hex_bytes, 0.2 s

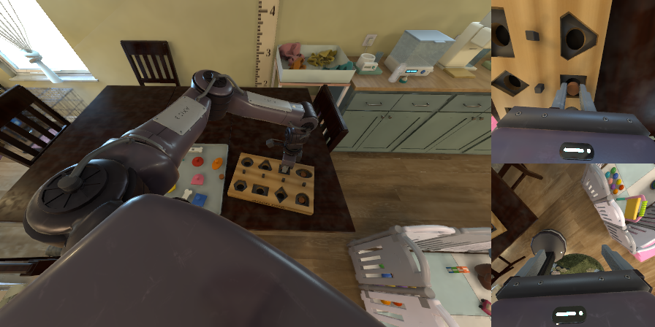R 548 369 3, 0 100 0, 82 0 -57, 110. L 176 618 409, 0 100 0, 28 0 96, 23. Base. Head 35 55. Camera 669, 0 82 57, 100 0 0

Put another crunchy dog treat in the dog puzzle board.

8008008008008008000007F57FC816800800800CDF800800800800800
